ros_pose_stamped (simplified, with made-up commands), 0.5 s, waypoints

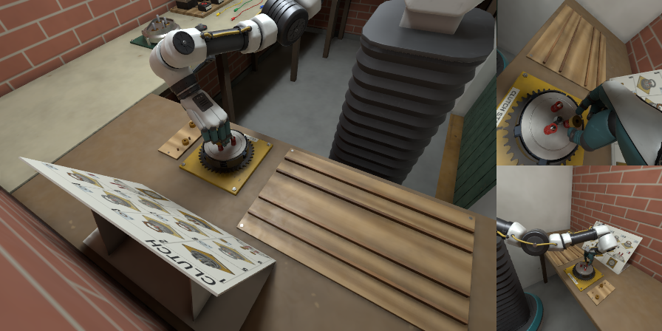R 552 -366 89, 0 0 -100, 17 99 0, 13, tips 15 27 124, 15 67 125, 6 44 74, -10 40 66, -21 39 59. Base. Camera 917 -17 558, -53 -38 -76, -52 85 -6
pose: {position: {x: 0.5519, y: -0.3665, z: 0.0887}, orientation: {x: -0.087, y: -0.996, z: -0.001, w: 0.002}}
gripper: {position: 0.0131}
thumb: {thumb_x: 0.0150, thumb_y: 0.0272, thumb_z: 0.1243}
index: {index_x: 0.0153, index_y: 0.0670, index_z: 0.1249}
middle: {middle_x: 0.0061, middle_y: 0.0436, middle_z: 0.0742}
ring: {ring_x: -0.0098, ring_y: 0.0405, ring_z: 0.0660}
little: {little_x: -0.0211, little_y: 0.0391, little_z: 0.0594}
base: {forward: 0.0000, left: 0.0000, turn_left: 0.000}

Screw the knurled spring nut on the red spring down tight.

pose: {position: {x: 0.5523, y: -0.3663, z: 0.0887}, orientation: {x: -0.088, y: -0.996, z: 0.000, w: 0.002}}
gripper: {position: 0.0094}
thumb: {thumb_x: 0.0151, thumb_y: 0.0283, thumb_z: 0.1246}
index: {index_x: 0.0154, index_y: 0.0621, index_z: 0.1260}
middle: {middle_x: 0.0060, middle_y: 0.0440, middle_z: 0.0745}
ring: {ring_x: -0.0099, ring_y: 0.0406, ring_z: 0.0655}
little: {little_x: -0.0216, little_y: 0.0392, little_z: 0.0589}
base: {forward: 0.0000, left: -0.0001, turn_left: 0.000}
